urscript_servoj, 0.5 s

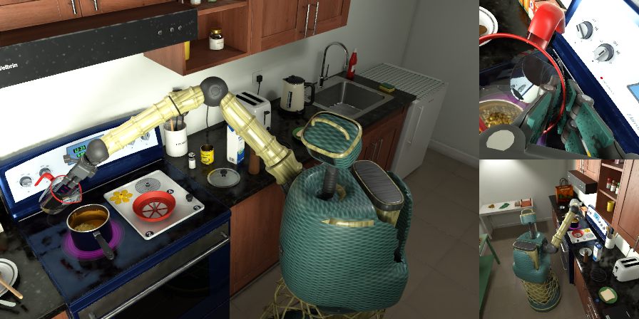R joints 142 21 17 83 -71 -37 54, 985 -365 228, 63 -25 -74, -26 -96 10, 8. Torso joints 563. Base. Camera 585 1014 1224, -17 -81 -57, -98 19 2
servoj([2.4838, 0.3731, 0.3029, 1.4402, -1.2436, -0.6541, 0.9485])
rq_move(236)
set_torso([0.563])
set_base([0.000, 0.000, 0.0000])

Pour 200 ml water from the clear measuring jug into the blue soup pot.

servoj([2.5363, 0.4988, 0.4546, 1.3476, -0.9570, -1.0136, 0.6266])
rq_move(255)
set_base([0.000, 0.000, 0.0001])
